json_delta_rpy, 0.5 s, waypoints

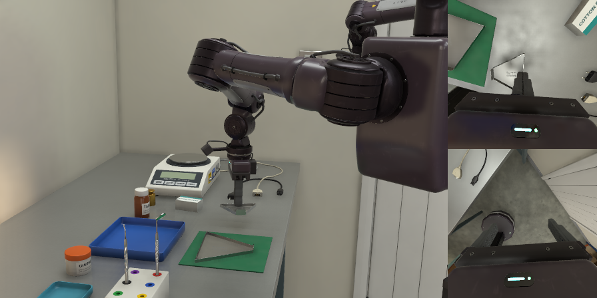R 517 -440 291, 0 0 -100, 0 -100 0, 110. L 531 57 62, 0 0 -100, 81 -58 0, 0. Camera -460 961 513, 74 -64 -22, -65 -76 1

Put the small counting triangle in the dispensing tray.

{"right": {"position": {"x": -0.1, "y": 0.3, "z": 0.2}, "rotation": {"roll": -0.1, "pitch": -0.1, "yaw": 0.0}}, "left": {"position": {"x": 51.1, "y": 187.5, "z": 8.5}, "rotation": {"roll": 0.0, "pitch": 0.0, "yaw": 0.1}}}
